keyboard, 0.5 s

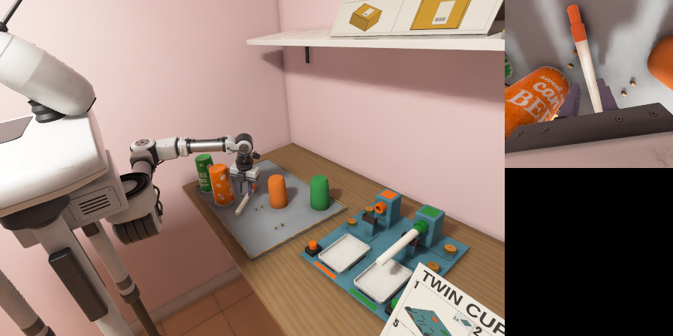R -128 648 997, -15 99 6, 92 16 -36, 31. Base. Camera 1508, -7 48 88, 99 15 0

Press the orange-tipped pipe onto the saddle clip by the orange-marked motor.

> a2 f31
